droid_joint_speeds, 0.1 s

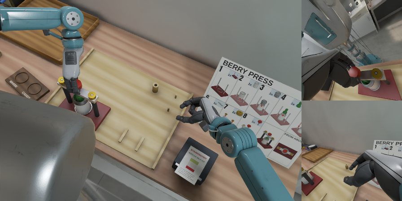R joints 53 54 -68 107 77 -28 48, 468 -101 225, -15 73 -67, 98 19 0, 15, tips 15 25 125, 15 68 126, 7 44 74. L joints 88 48 -103 84 123 -88 -116, 392 264 196, 0 -1 -100, 83 55 0, 33, tips 16 -22 125, 22 -70 126, 4 -70 125. Torso joints 447. Camera 50 -179 960, 47 21 -86, 49 -87 5

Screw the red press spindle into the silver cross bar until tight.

[0.00, 0.00, 0.00, 0.01, -0.02, 0.00, 0.02, 0.84, 0.000, 0.000, 0.000, 0.000, 0.000, 0.000, 0.000, 0.000, 0.000, 0.05, -0.27, -0.09, -0.07, -0.25, -0.38, -0.73, 0.81, 0.000, 0.000, 0.000, 0.000, 0.000, 0.000, 0.000, 0.000, 0.000, -0.001]
